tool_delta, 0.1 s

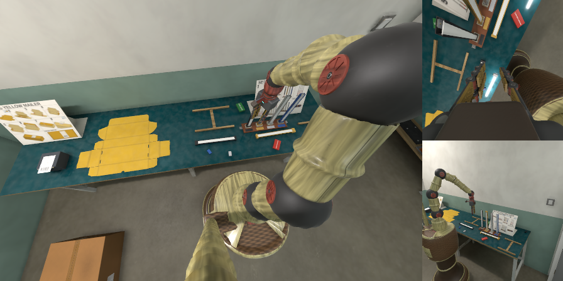R 263 659 457, 1 100 0, 55 -1 -84, 36. Base. Head -9 64. Camera 1722, 0 90 43, 100 0 0

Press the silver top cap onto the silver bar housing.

R458508542500500476500 B500500500
